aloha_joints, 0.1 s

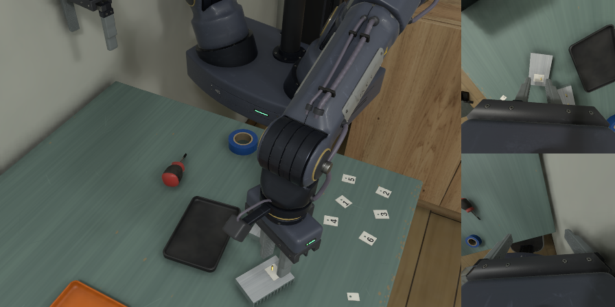R joints 110 -38 93 97 19 76 -18, 420 -201 193, 0 0 -100, 0 -100 0, 110. L joints 14 37 3 76 -22 63 -19, 549 351 56, 3 -1 -100, -28 -96 0, 30. Torso joints 424. Camera 901 546 656, -57 -45 -69, -63 78 0
[0.247, 0.643, 0.045, 1.320, -0.392, 1.099, -0.336, 0.28, 1.912, -0.668, 1.619, 1.689, 0.338, 1.326, -0.317, 1.00, 0.424]

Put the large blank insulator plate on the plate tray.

[0.248, 0.648, 0.046, 1.322, -0.393, 1.094, -0.338, 0.28, 1.912, -0.668, 1.618, 1.689, 0.338, 1.326, -0.317, 1.00, 0.424]
